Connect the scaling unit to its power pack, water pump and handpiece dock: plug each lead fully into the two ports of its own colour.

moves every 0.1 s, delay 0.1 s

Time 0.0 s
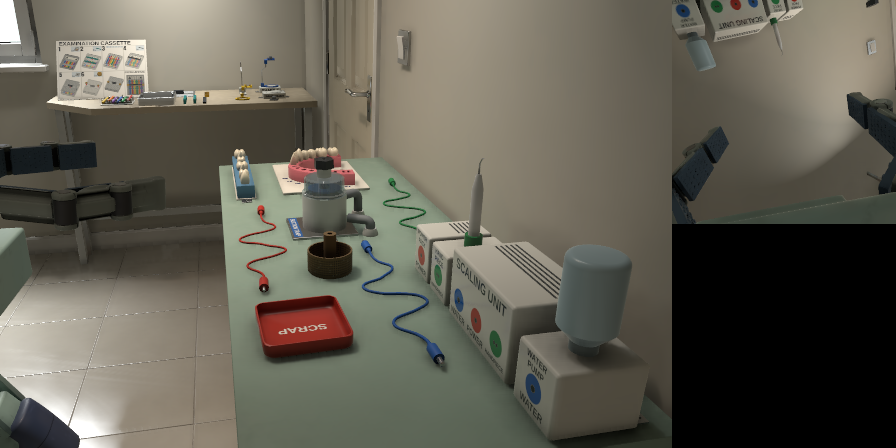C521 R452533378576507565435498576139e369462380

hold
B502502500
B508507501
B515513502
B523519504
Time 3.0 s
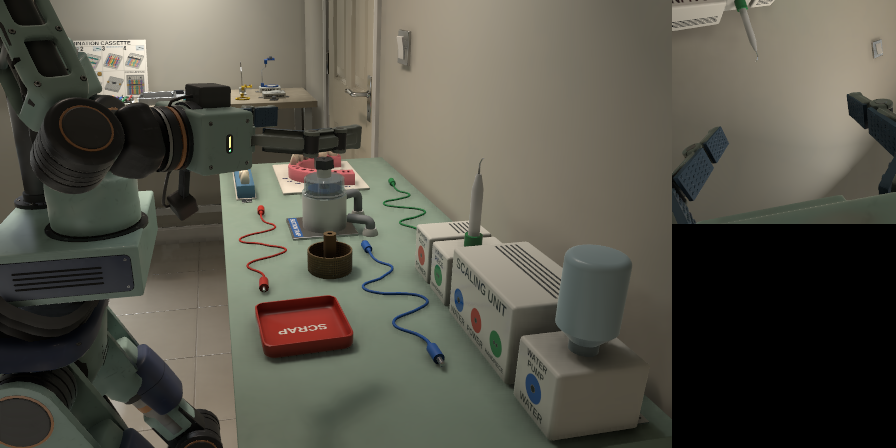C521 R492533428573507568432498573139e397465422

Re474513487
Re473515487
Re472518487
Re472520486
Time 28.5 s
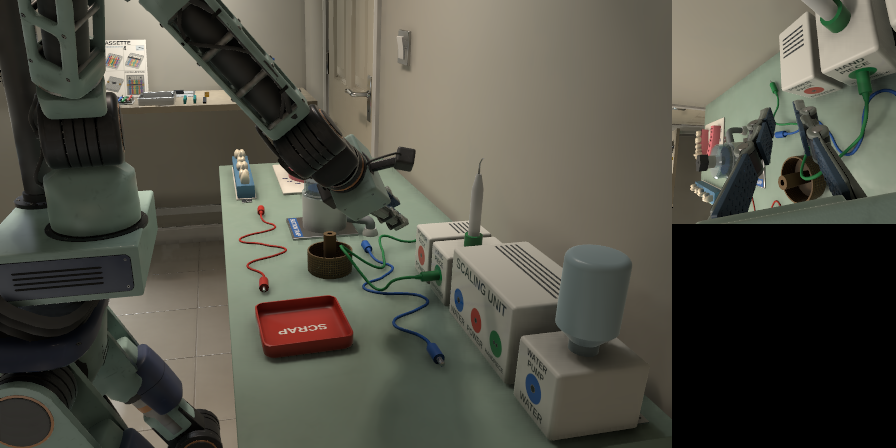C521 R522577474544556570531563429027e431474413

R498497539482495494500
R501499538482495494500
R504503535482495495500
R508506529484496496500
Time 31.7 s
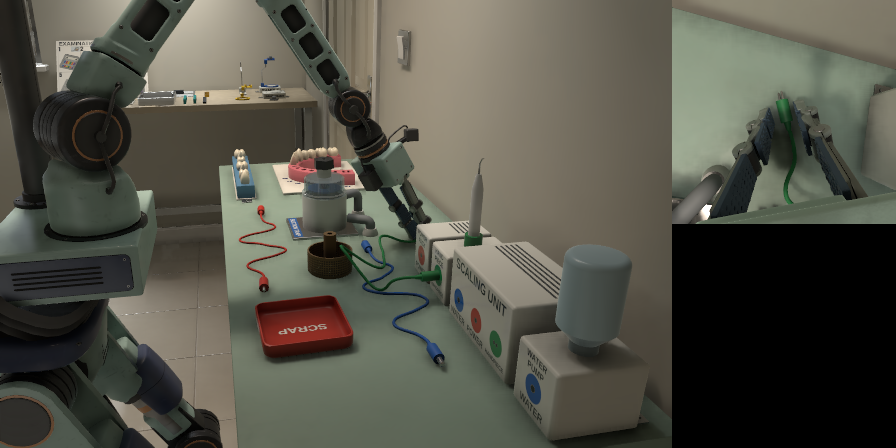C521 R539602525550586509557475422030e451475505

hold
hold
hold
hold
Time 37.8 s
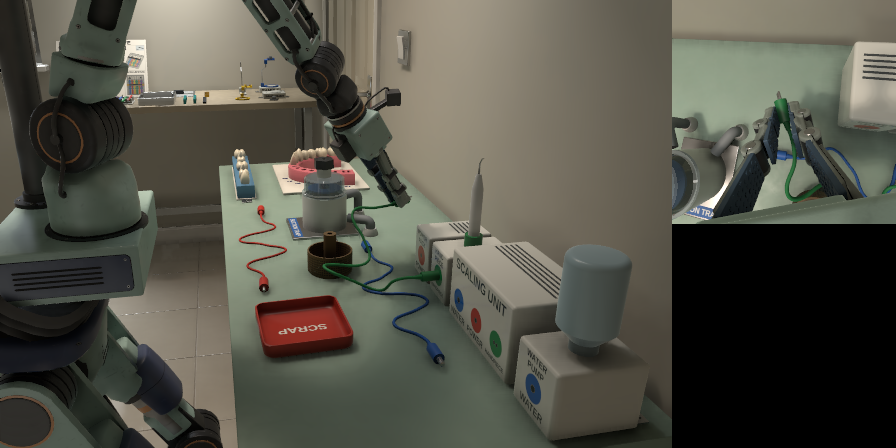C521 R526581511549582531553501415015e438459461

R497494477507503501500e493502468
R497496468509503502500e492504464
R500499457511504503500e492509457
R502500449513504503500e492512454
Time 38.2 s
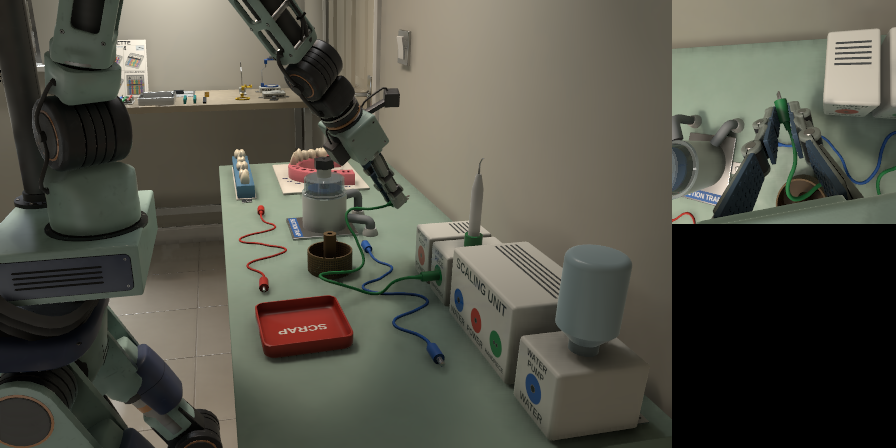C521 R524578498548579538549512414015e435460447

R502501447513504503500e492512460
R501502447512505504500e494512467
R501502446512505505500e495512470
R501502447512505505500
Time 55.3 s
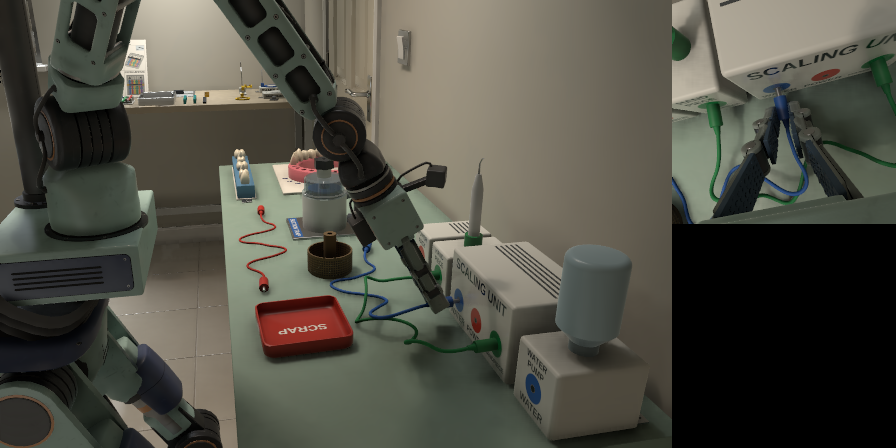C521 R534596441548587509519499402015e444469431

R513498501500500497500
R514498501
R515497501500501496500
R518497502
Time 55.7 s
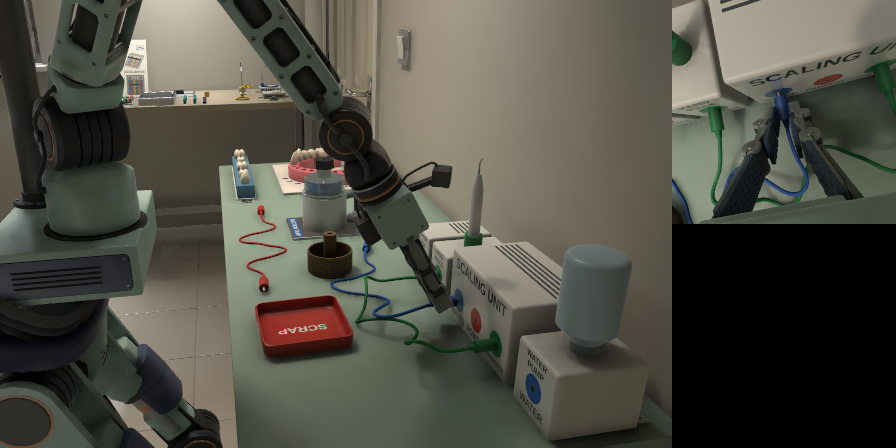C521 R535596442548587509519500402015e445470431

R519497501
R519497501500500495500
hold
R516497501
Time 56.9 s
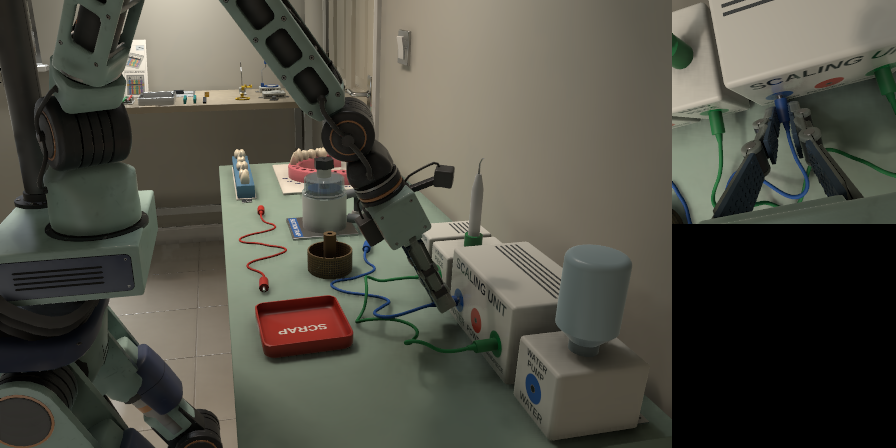C521 R536596442548587509519500402015e445470431

R505498499
R510497500500500498500
R513496500
R515494501
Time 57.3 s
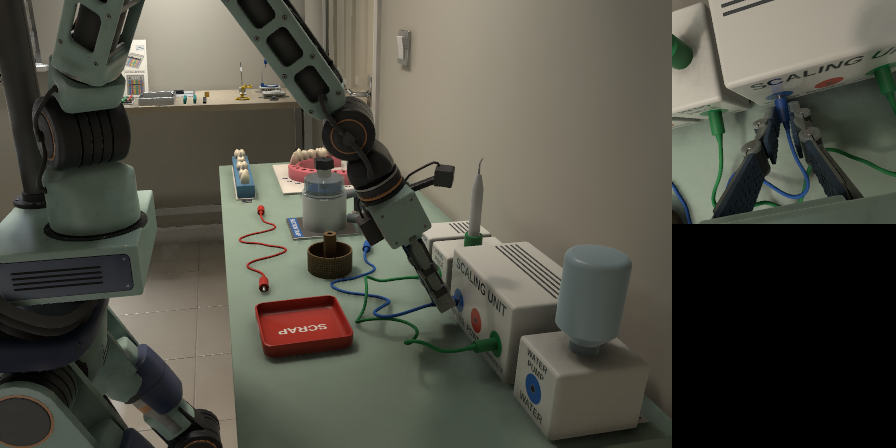C521 R536596442548587509519500402015e446470431

R515493501500501496500
R515493501
hold
R513497500
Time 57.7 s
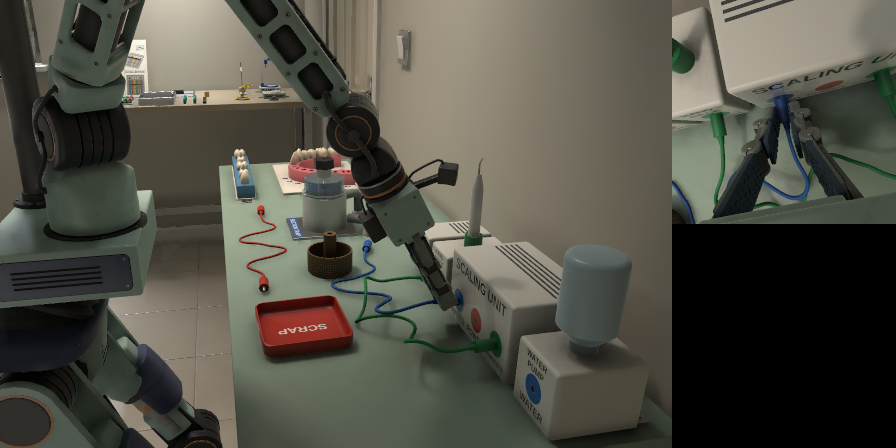C521 R537596442547588509519500402015e446470432

R513499500
R512501500
R511503500
R511504500
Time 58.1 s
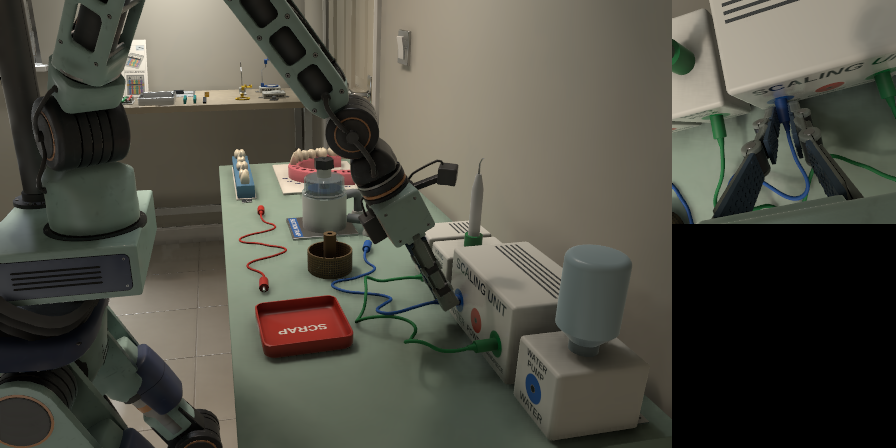C521 R537596442548587509519500402015e446470431

R512502500
R512501500
R513499500
R513499500500500497500
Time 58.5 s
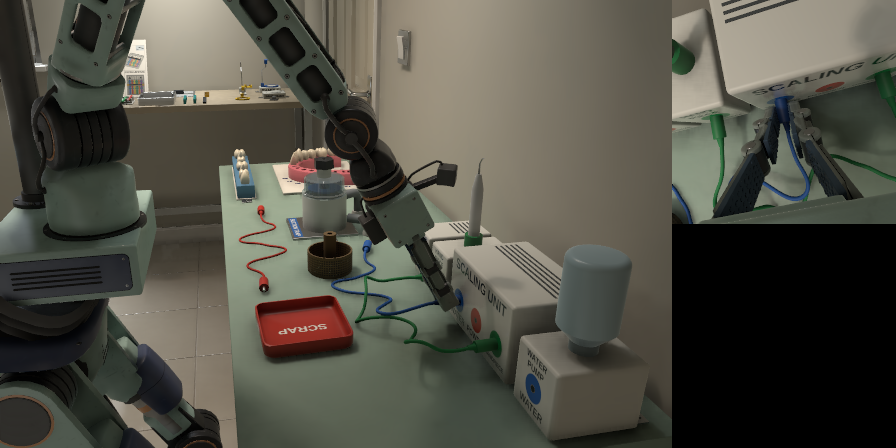C521 R537596442549587509519500402015e446470431

R510499500500500497500
R507499499
R503499499500500498500
R500500498500500499500
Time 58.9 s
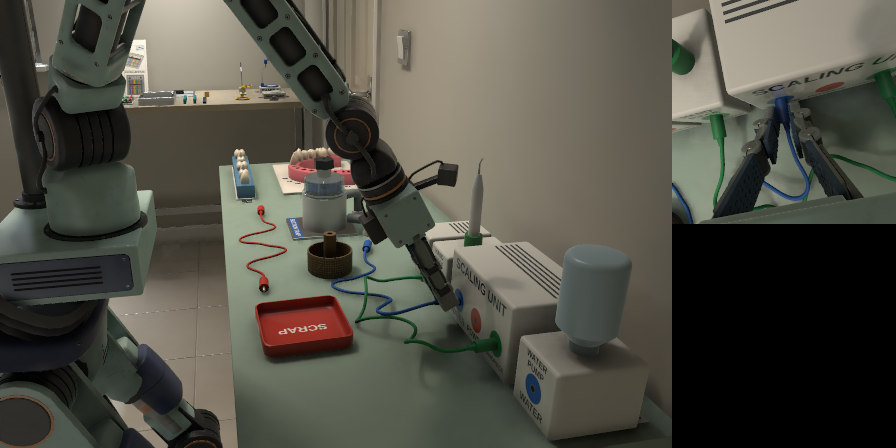C521 R537596442548587509519500402015e446470431

hold
hold
R500500499500500500521
hold
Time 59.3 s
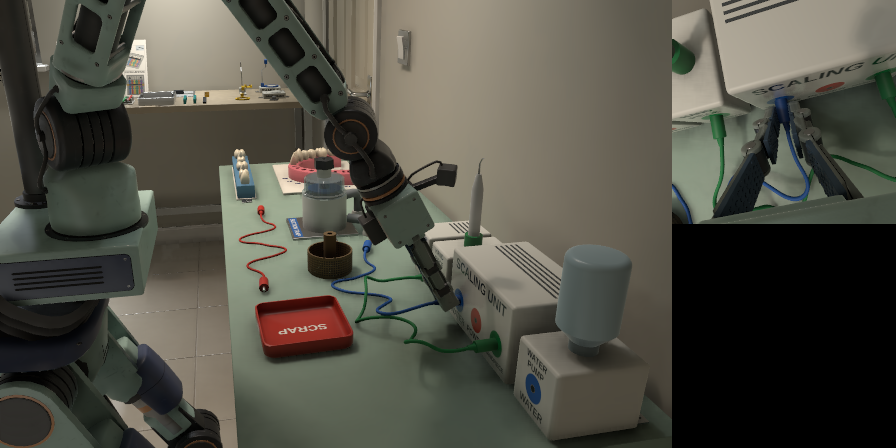C521 R537596442549587509519500402015e446470431

hold
hold
R499500500
R497495499
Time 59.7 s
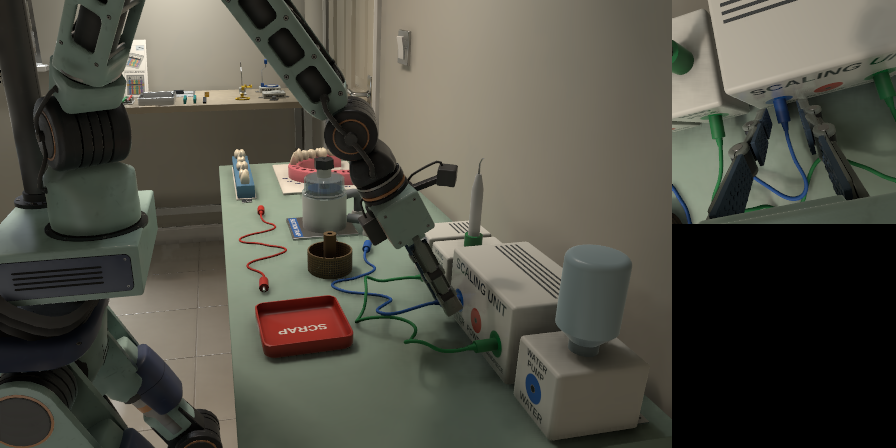C521 R537596442549587509519500402036e445470430

R494489499
R492484499
R491483501499499500500
R492487508499496501500
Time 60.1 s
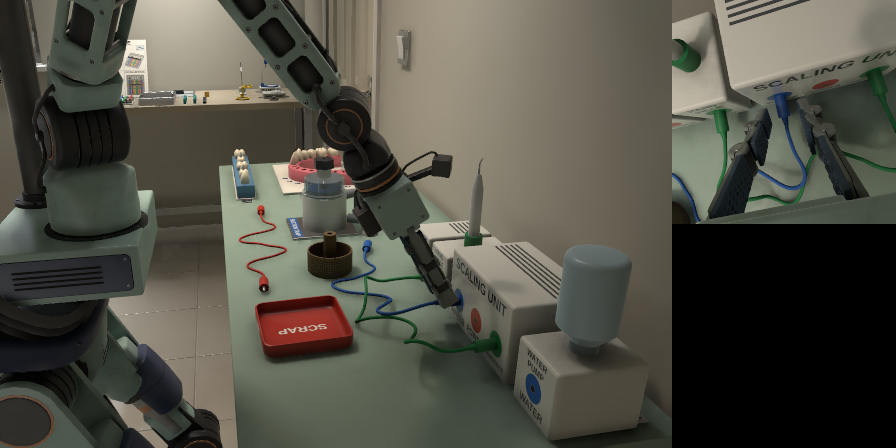C521 R535592441549587509519500402036e441468431

R494491516499492502500
R494490524498488503500
R492488530498484503500
R490490535498482503500e496501495
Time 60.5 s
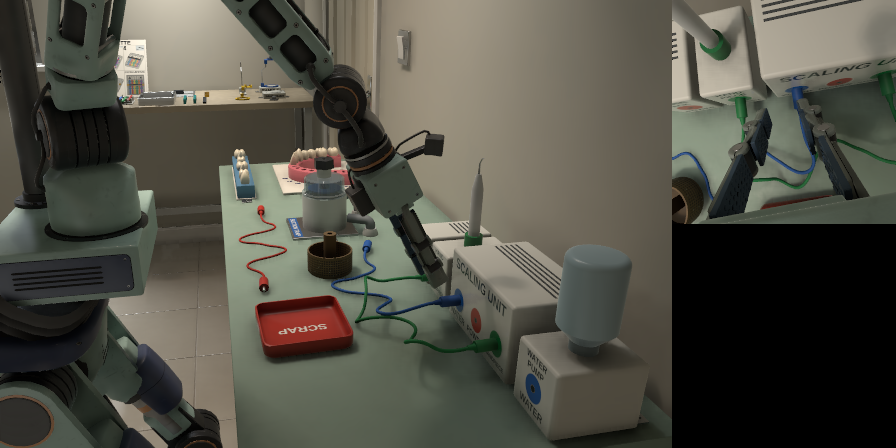C521 R532587446546588512527498404036e437465432

R490494536498481504500
R490499538499481504500
R490503539499481503500
R489506538500481502500
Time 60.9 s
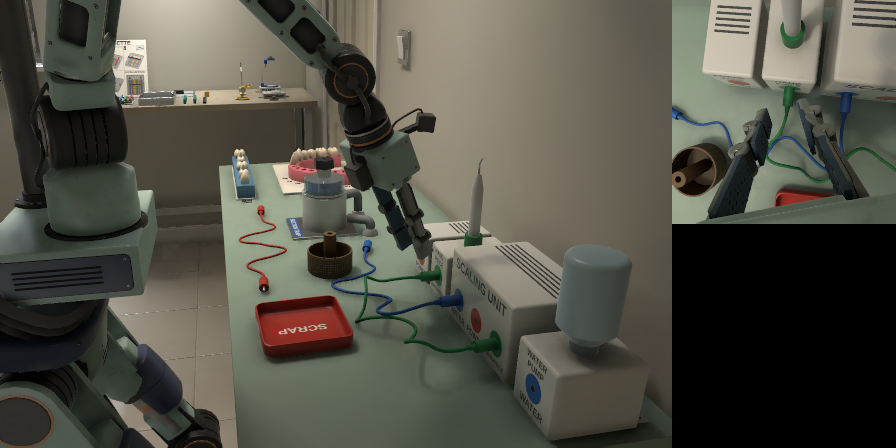C521 R527584464536591521555497417036e436466431

R489507539501481502500
R489507538501481501500
R489507539501481501500
R489507538502481501500
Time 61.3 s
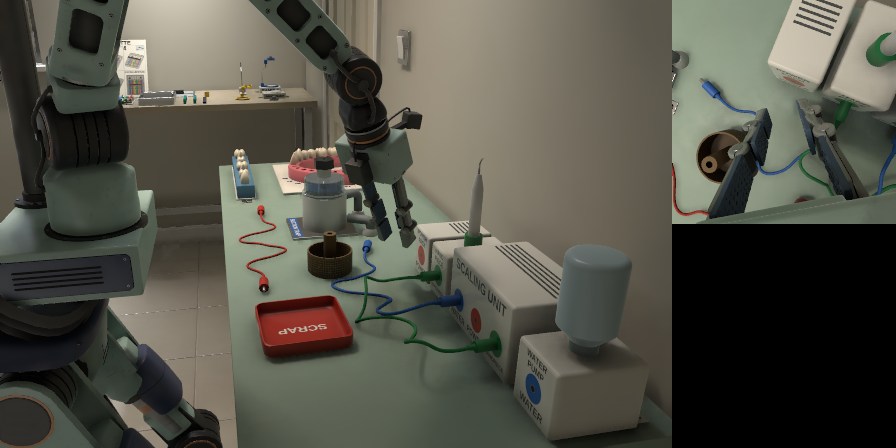C521 R523587480526592529577499436036e442469429

R490507538502481500500
R490506538503481499500
R489506537503482499500
R490506533503484499500
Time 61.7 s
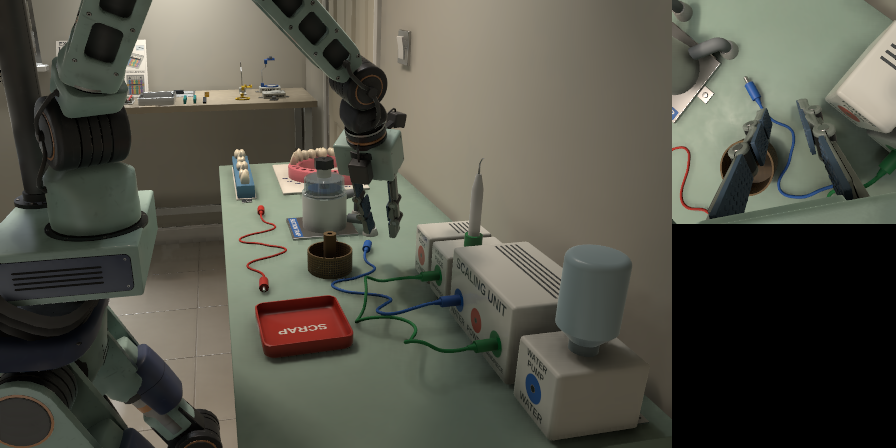C521 R518590497516591538592500460036e451475427

R492505528503486499500
R494504520503490500500
R497502511502494500500
R499500505
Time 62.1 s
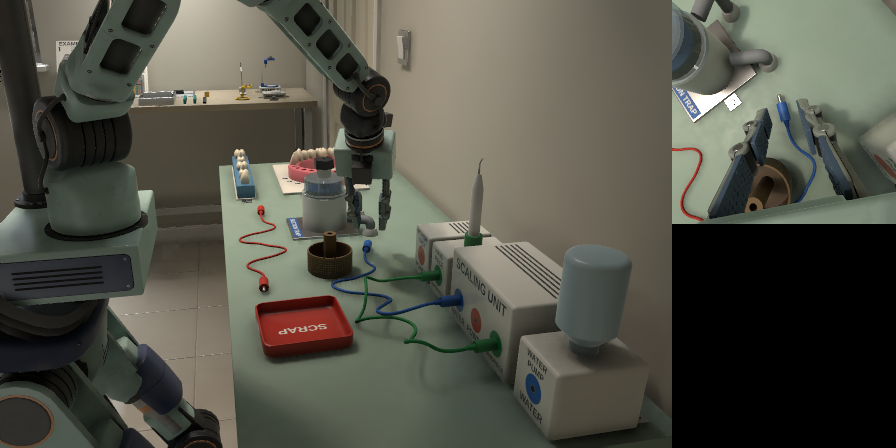C521 R514592510508590544598500480036e458481427

hold
hold
hold
R500502500
R500505499
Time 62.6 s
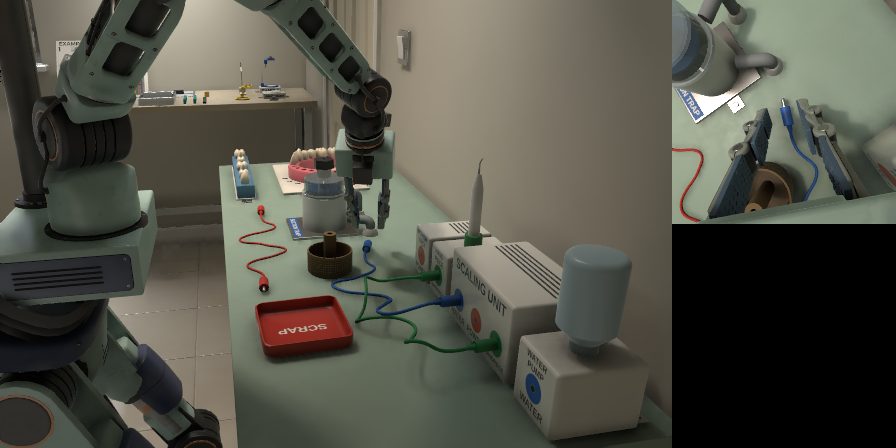C521 R514592511508589545598500483036e459481426

R499510498
R499514498
R499517498
R499518498500500499500e508509499
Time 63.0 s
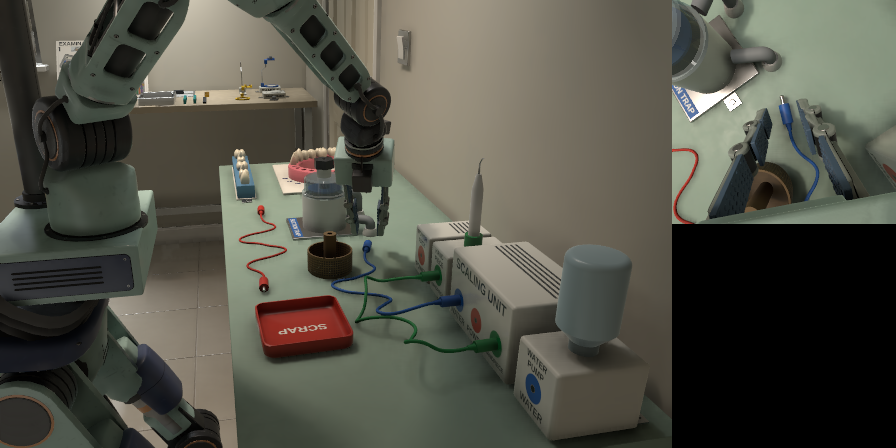C521 R514596510508589545598500483036e461483426

R499518498
R499515498
R499510499
R499506498
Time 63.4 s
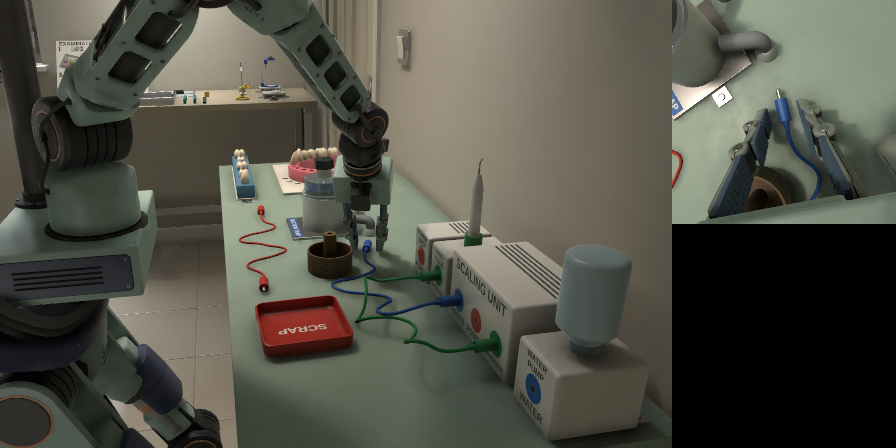C521 R514604510508589545598500483036e464487426

R499505499
R499505499499500500490
R499505499499500500490
R499505499499500500490
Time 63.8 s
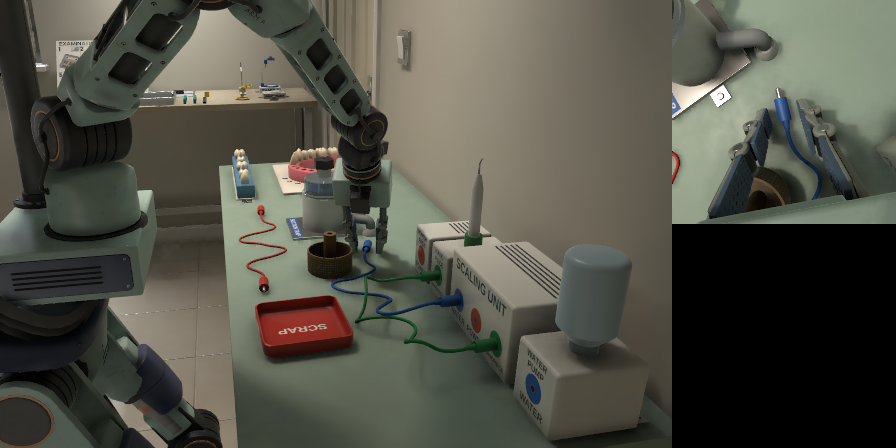C521 R514604510509589545598499483035e464487426

R502505498500500500490
R503504498500500500490
R501504499499500500490
R500504499499500500492
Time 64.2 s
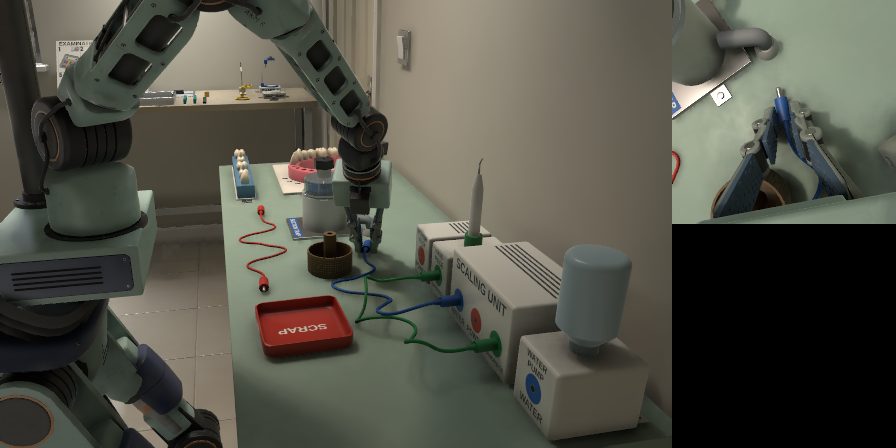C521 R513604509508589545598500483017e464487425

R500504499499500500492
R500504499499500500492
hold
R500503499
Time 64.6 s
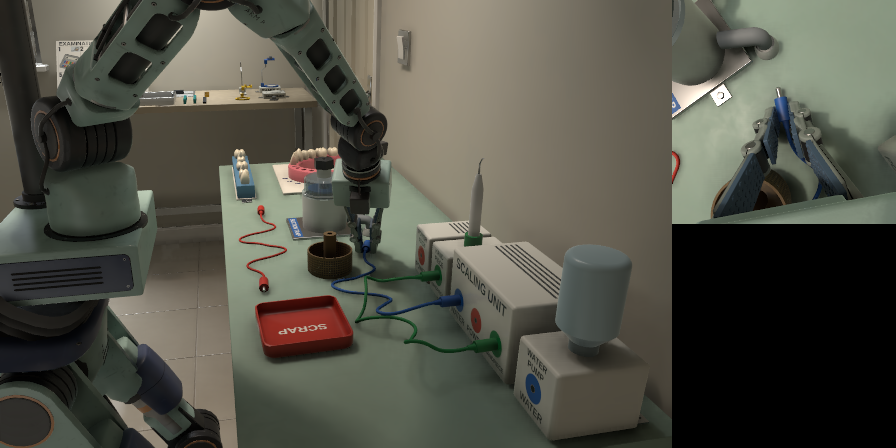C521 R513604509509589545598499483015e464487426

R500498499
R500492499
R501481500
R501474500
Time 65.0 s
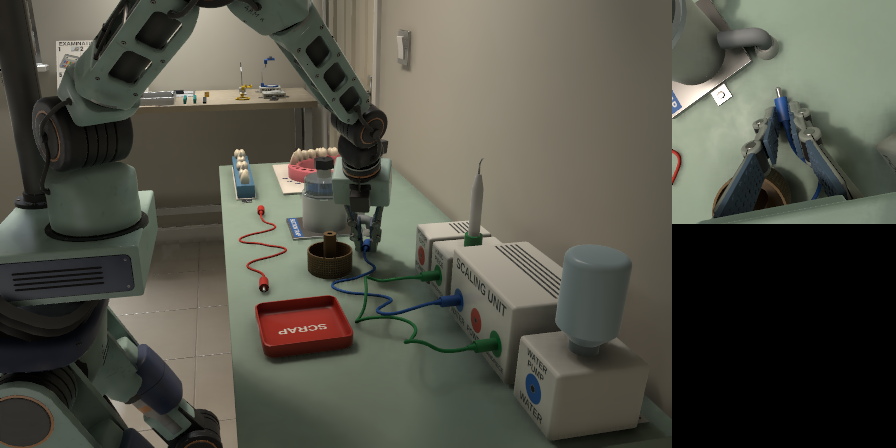C521 R513604509508589544598499483015e463486426

R501477500
R500485500
R500492500
hold
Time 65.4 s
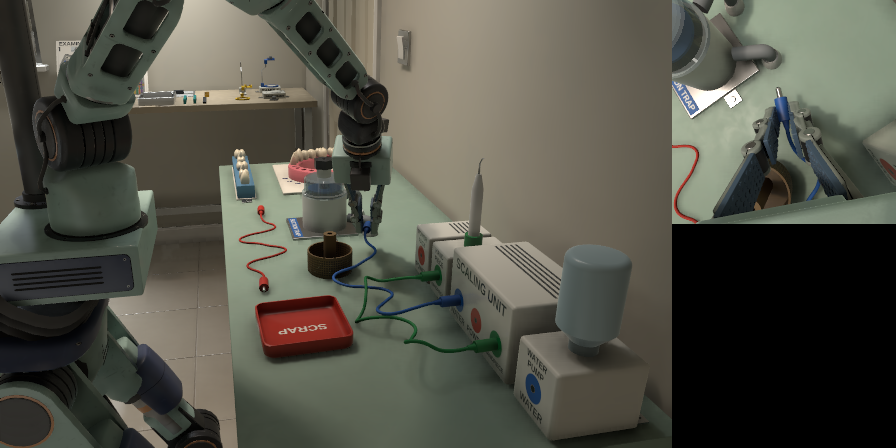C521 R513594509508589544598499483015e458482425

hold
hold
R500495497500502500500
R500489491499504501500
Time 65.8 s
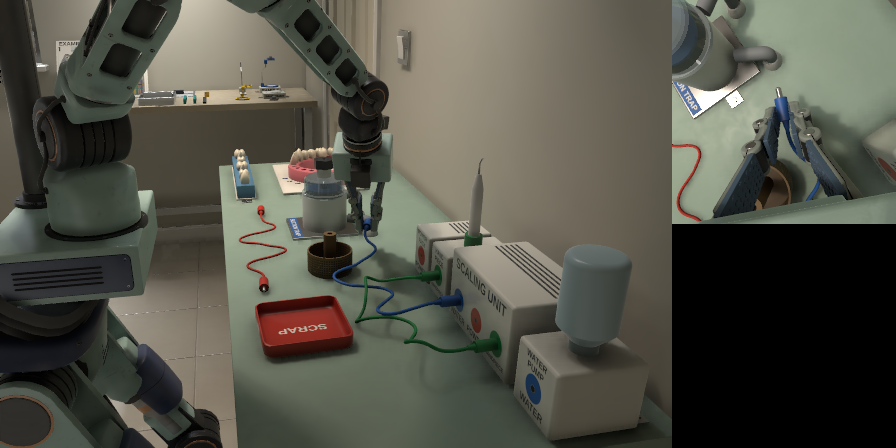C521 R513593509508589544599499483015e458482425

R500478483499507501500
R501470476499509501500
R502468469498511501500
R504472463498512501500
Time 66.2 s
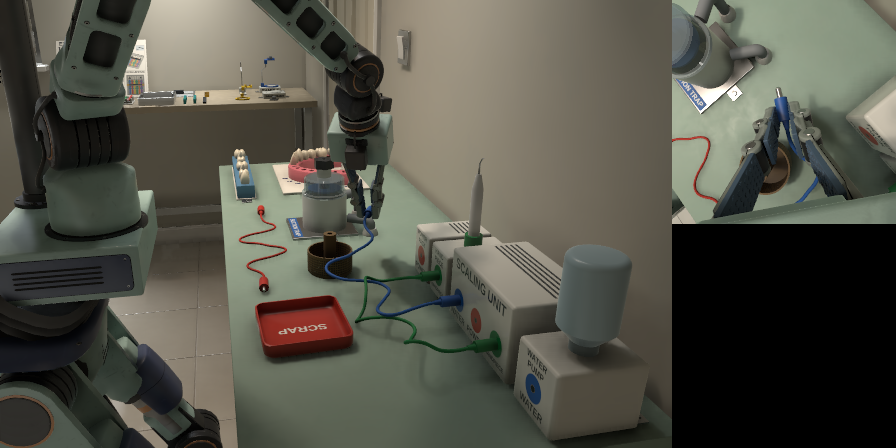C521 R513582501513590542596500471015e449476424

R505481458498513501500
R506491455498512501500
R509498451499513501500
R509501448499513500500e483501489
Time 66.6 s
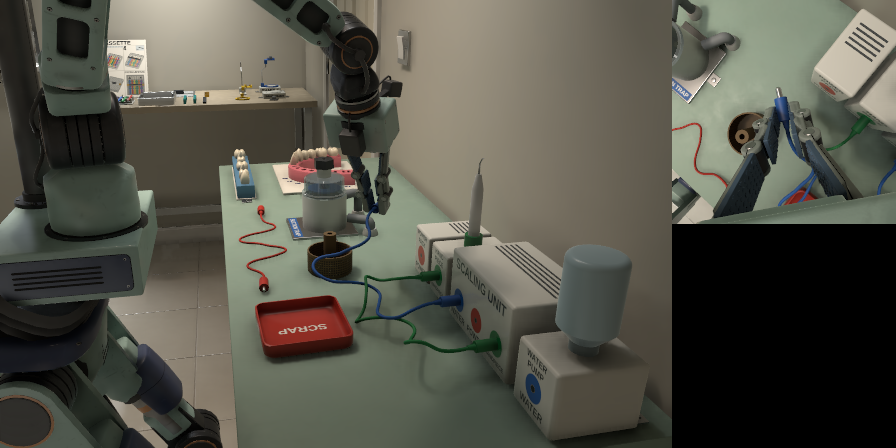C521 R516575482519591536589500454015e435470422

R509502446498513500500e484501490
R509502445498514500500
R510502446499514500500
R510502447499513499500
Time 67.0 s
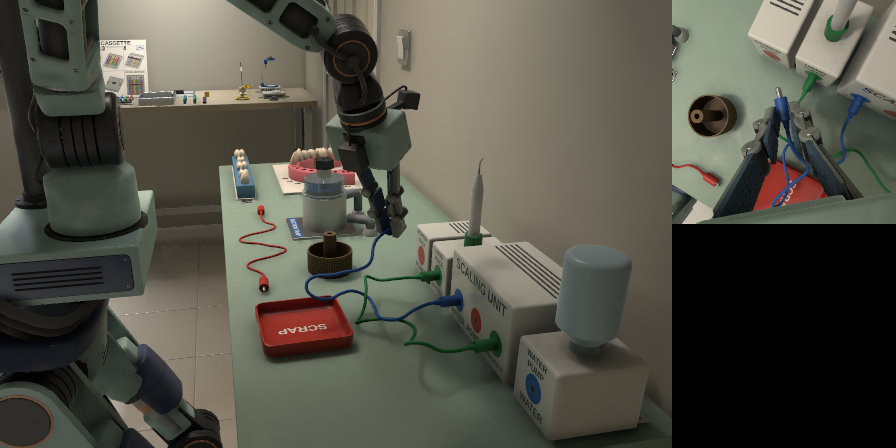C521 R520576458526592530577500436015e428470417

R509502446499513499500
R509502446499514499500
R509502445500514499500
R509502447500513498500
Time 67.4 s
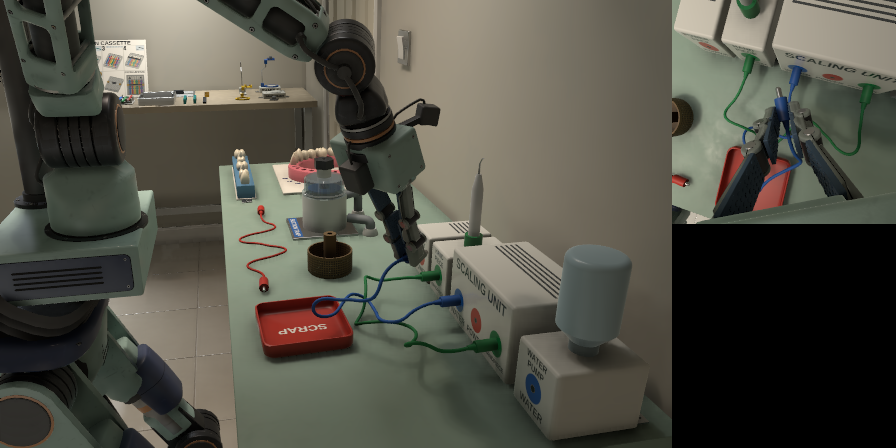C521 R524577434532591524563499422015e424472413

R510502446500513498500
R510502448500513498500e498510487
R510505449501514498500
R509509454501513498500
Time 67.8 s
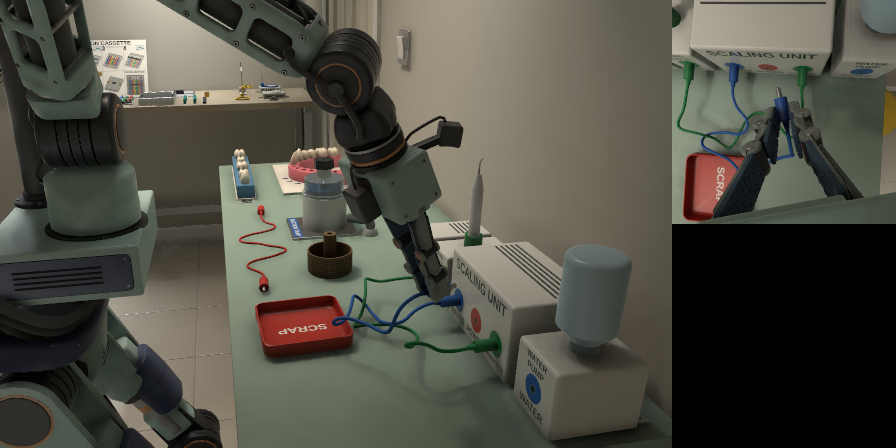C521 R527577414538590519548498412015e422476408

R512517460501512498500
R515525466501512498500
R516532471501512497500
R514532478500511497500
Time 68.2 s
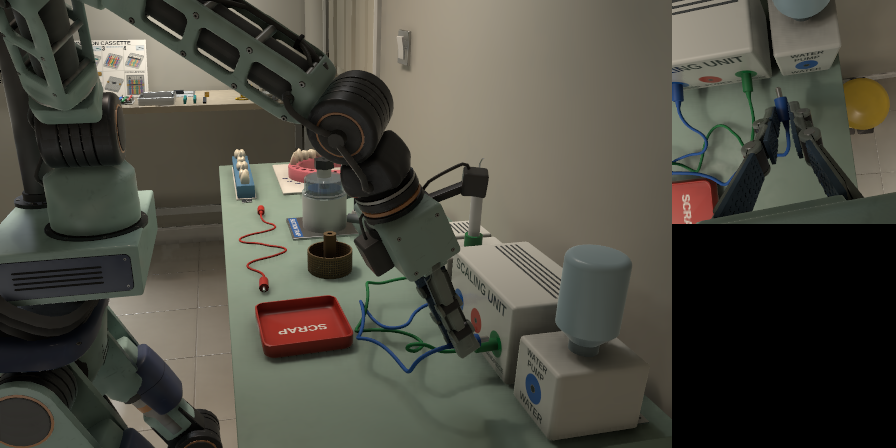C521 R533586394544589514529500404015e426483401

R510525485500508498500
R507515491500505499500
R503507495
hold
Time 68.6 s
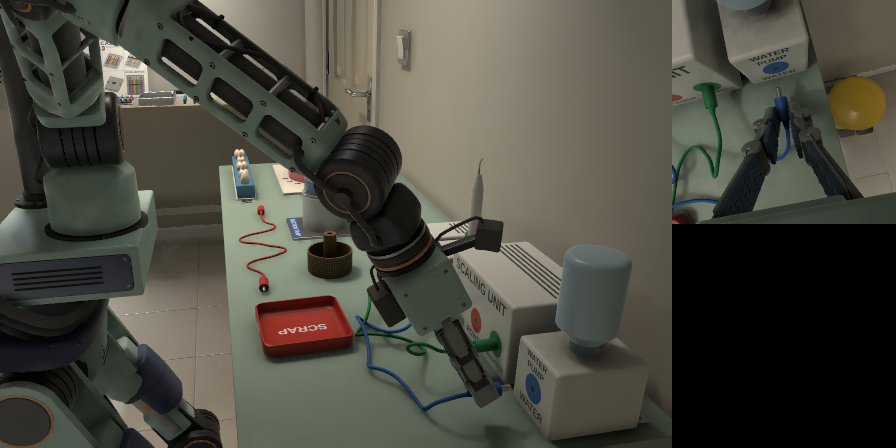C521 R538595387548587509519500402015e431489398

hold
hold
hold
R505500500
R509500501
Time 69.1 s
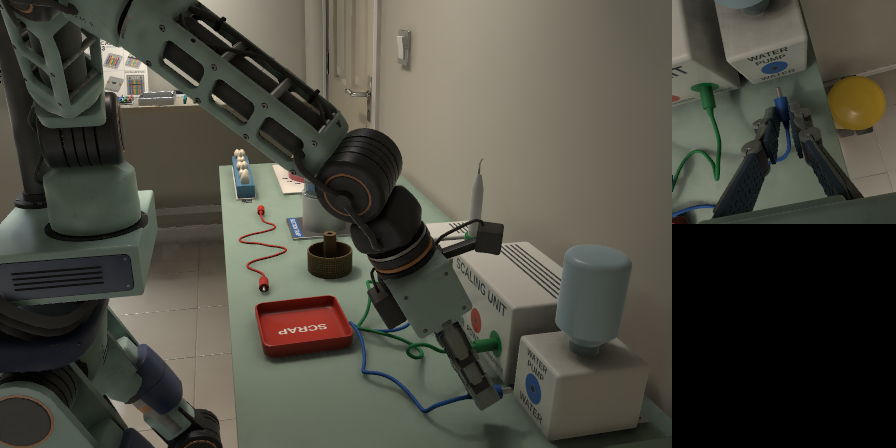C521 R538596387548587509519500402015e431489398

R511500502
R510499502
R509499501
R508500501
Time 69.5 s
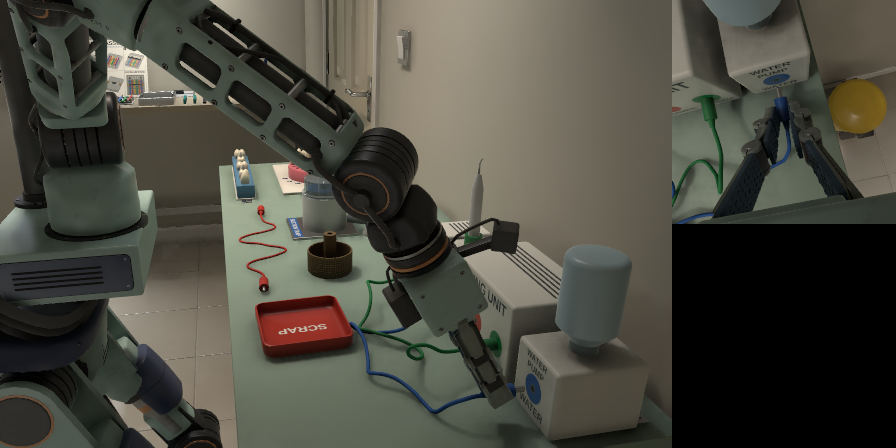C521 R541596388548587509519500402015e435490398

R508500501
R507500501
R508499501500500499500
R510498502
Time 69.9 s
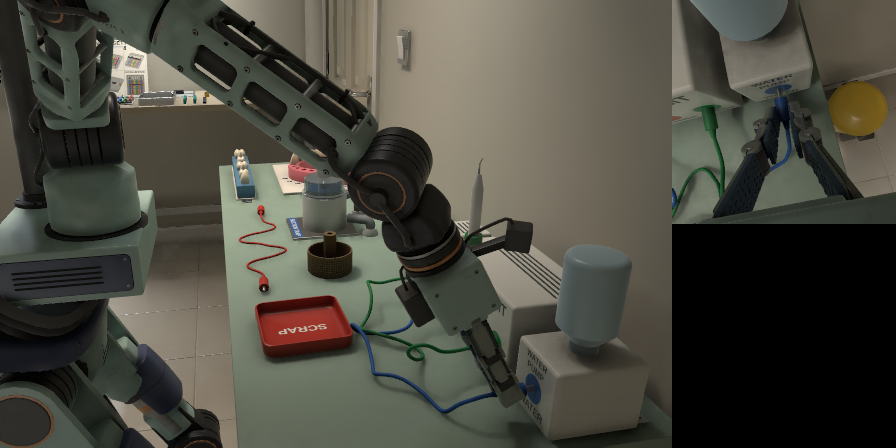C521 R545596388548587509519500402015e437491399

R512497502500500498500
R513497502500500497500
R515497503500500496500
R517497503
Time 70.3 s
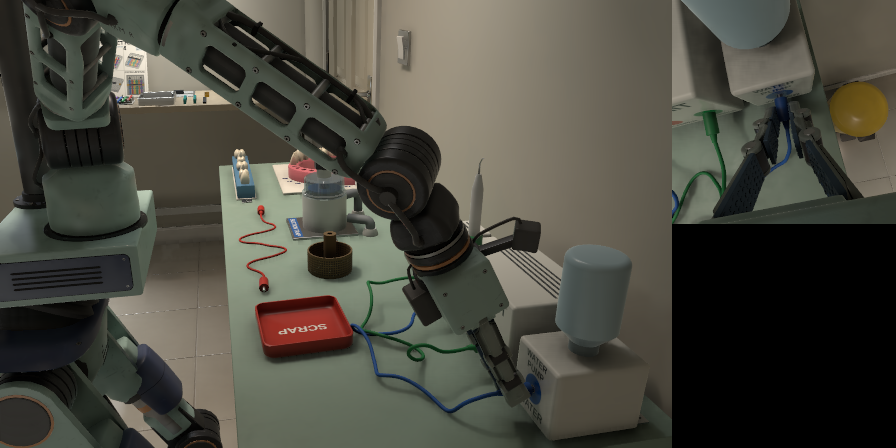C521 R546596389547588510519501402015e439492399

R518497503500501495500
hold
R515497502
R514497502
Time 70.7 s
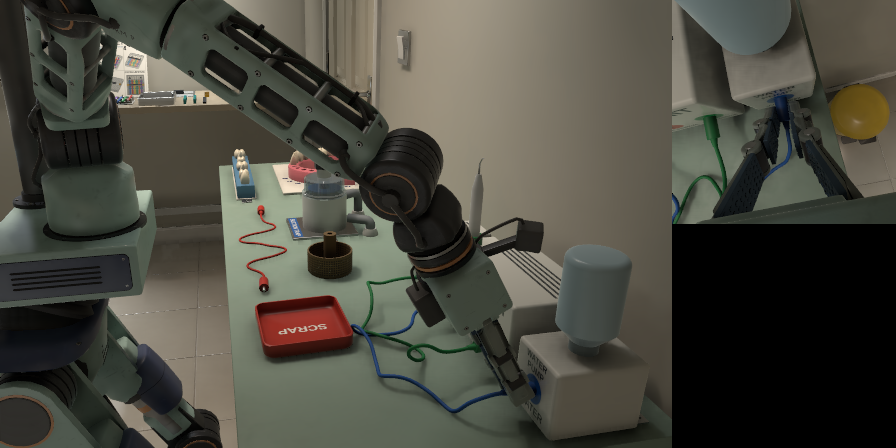C521 R547596389548587510519501402015e439493399

R510497502499500497500
R505497501499500498500
R501498500
R498499500500500499500
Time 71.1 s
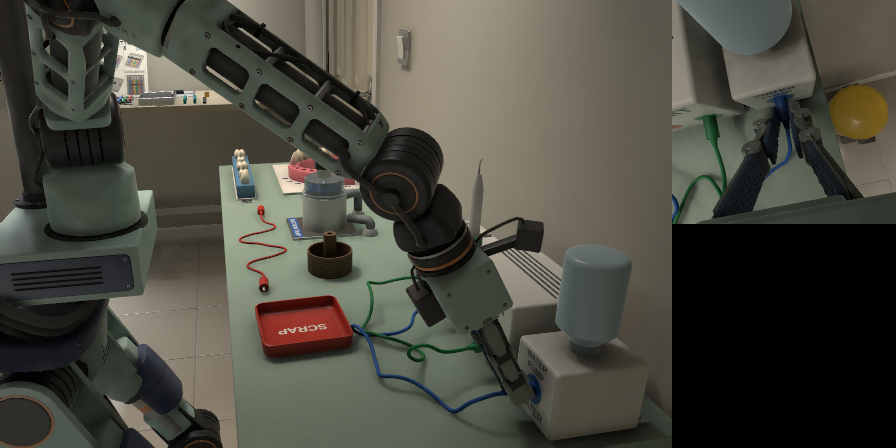C521 R547596389548587509519500402015e439492399

R498499500
hold
hold
R498499500500500500521
hold
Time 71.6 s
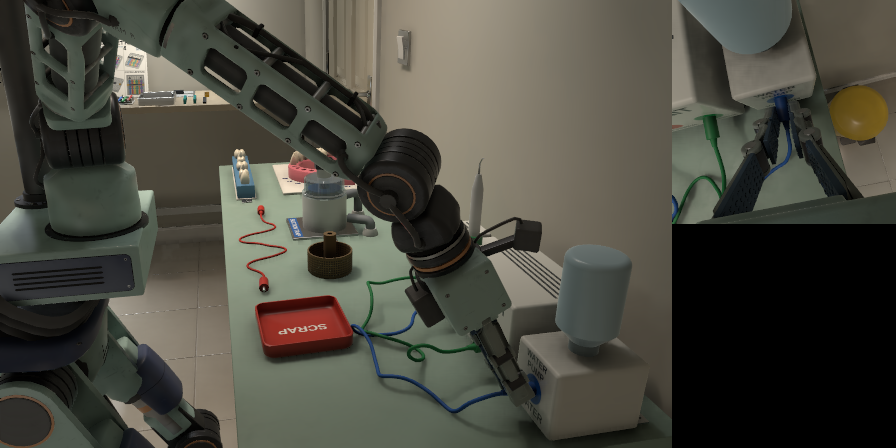C521 R547596389549587509519500402015e439492399

hold
hold
hold
hold
Re497505495
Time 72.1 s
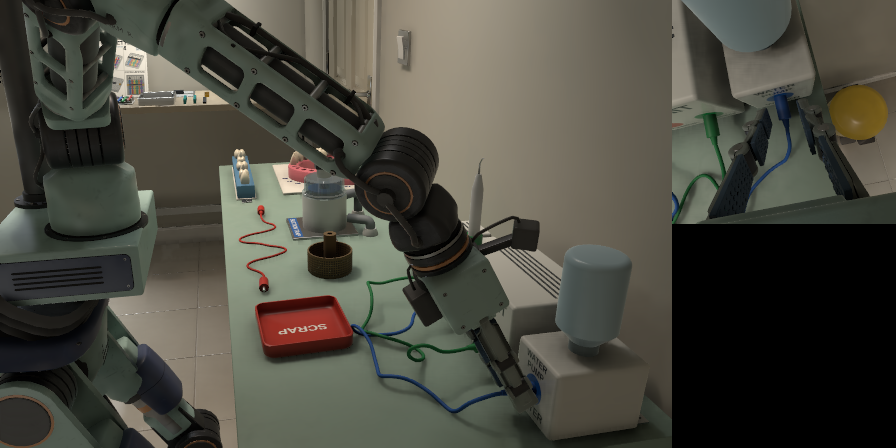C521 R547595389549587509519500402036e438492399

Re493510490
Re491513487
Re490515486
R501499501e490516486
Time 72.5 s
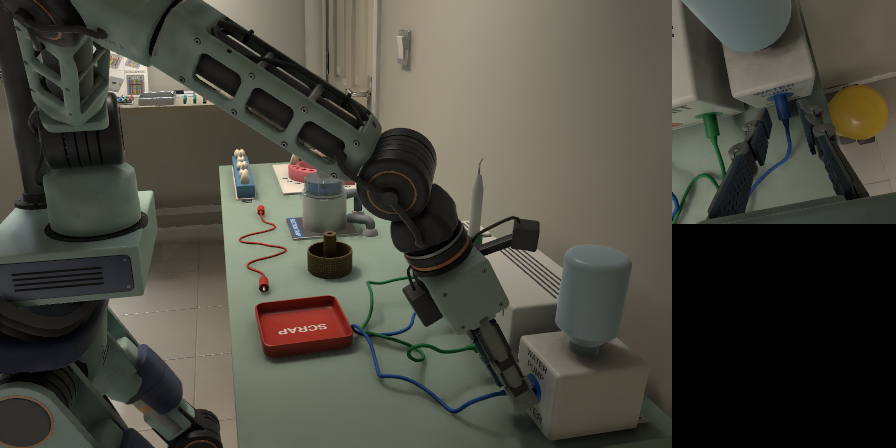C521 R547596389549587509519500402036e436495395

R500498500e491514488
R497493499e491506493
R494488499
R490484500500501500500
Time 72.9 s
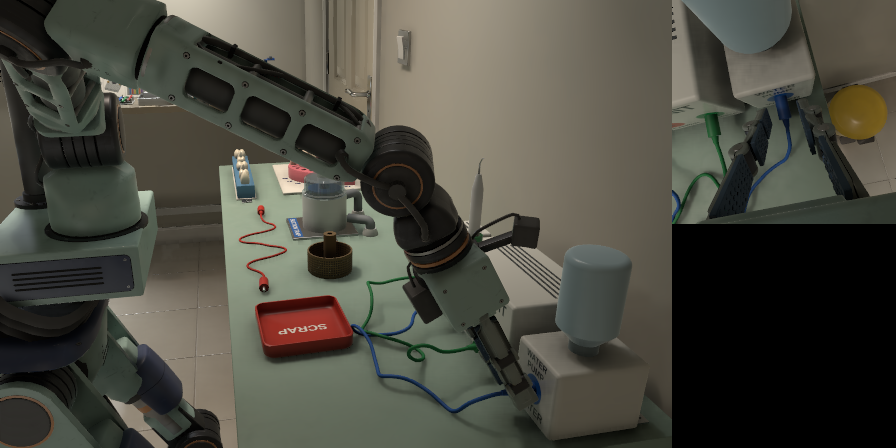C521 R546594389549587509519500402036e432500391

R488484503500502501500
R486487511501505501500
R482489520502509502500
R475488528502513504500
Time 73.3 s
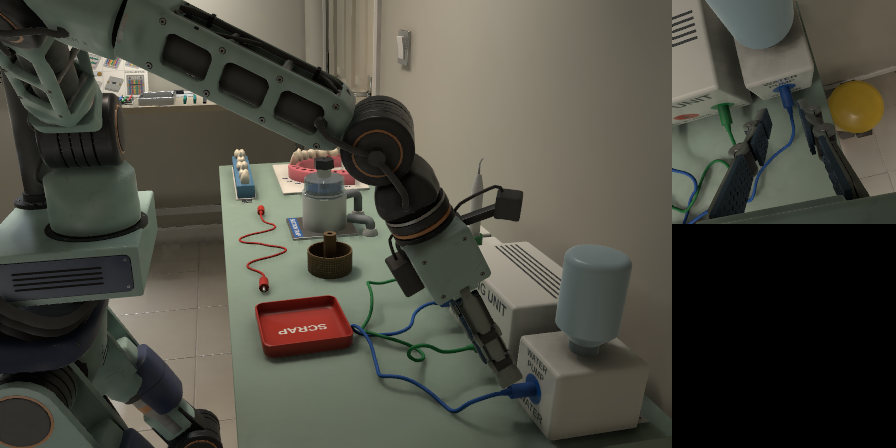C521 R541588391548587508515500401036e427493394

R470486535503516504500
R467486539503518504500e490454546
R465485540503519504500e490456553
R466484540502519504500e489460558
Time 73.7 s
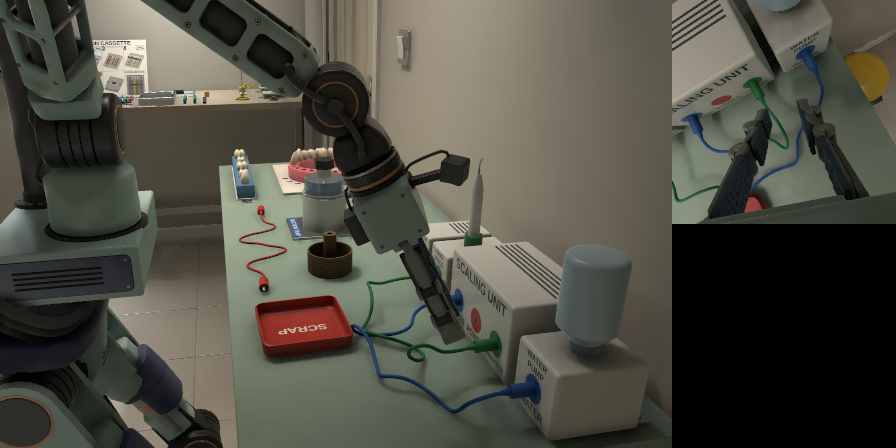C521 R531583403546589501495504400036e423474410

R466484540502519503500e487465562
R466484541502519502500e484470567
R468485538502518502500e484477569
R476488528502513501500e488485560
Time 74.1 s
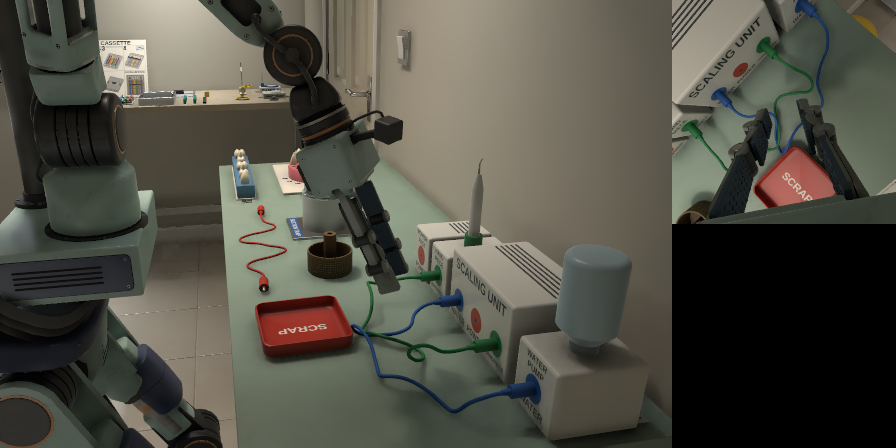C521 R514576423541591490463506407036e417458439

R483491520502509501500e495491560
R485496516501508502500e503497568
R486496517501507502500e503503567
R485491522501509500500e493507565
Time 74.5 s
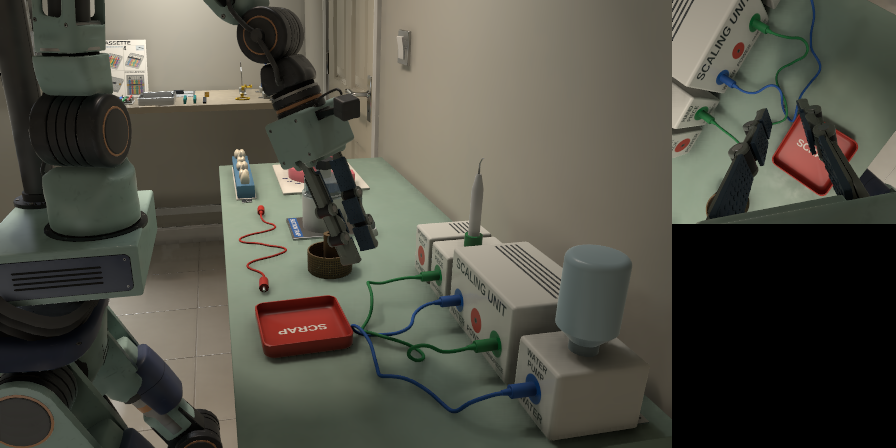C521 R505572432538591485448507415036e415453468

R476487529501514500500e479514574
R469486537501518499500e466525582
R467486540500519499500
R467490538500520500500
